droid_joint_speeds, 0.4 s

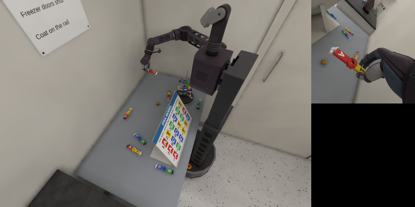R joints 91 27 -98 82 120 -56 -51, 513 9 1058, 1 0 -100, -8 100 0, 14, tips 13 26 104, 20 53 105, 5 53 105, -8 35 47, -18 35 42. Torso joints 760. Base. Camera -152 711 1752, 43 -50 -76, -79 -61 -5

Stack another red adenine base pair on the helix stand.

[0.22, -0.07, 0.10, -0.17, 0.36, -0.57, -0.54, 1.00, 0.000, 0.000, 0.000, 0.000, 0.000, 0.000, 0.000, 0.000, 0.000, 0.000, 0.000, 0.000, 0.000, 0.000, 0.000, -0.008, 0.000, 0.000, 0.000]
